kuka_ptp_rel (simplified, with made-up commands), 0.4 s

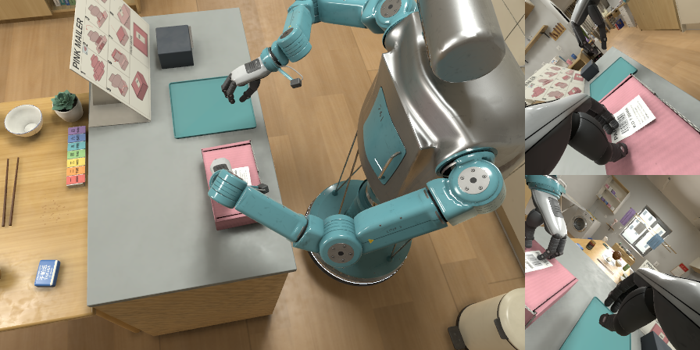R joints 53 51 -47 135 26 -86 59, 493 -200 985, 27 2 -96, 96 6 27, 14, tips 15 32 124, 21 61 125, 4 61 125. L joints 62 7 -37 69 62 -85 -45, 562 22 905, 0 1 -100, -14 99 1, 28, tips 15 -25 124, 21 -69 126, 4 -68 125. Torso joints 286. Base. Camera 581 501 1907, -11 -44 -89, -98 17 4

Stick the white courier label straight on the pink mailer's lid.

R: GRIP(13.5)
L: PTP_REL {A1 0.14, A2 -0.08, A3 -0.32, A4 0.26, A5 -0.29, A6 -0.27, A7 0.31}
L: GRIP(29.3)
L: SET_index({index_x 1.0, index_y 1.3, index_z 0.2})
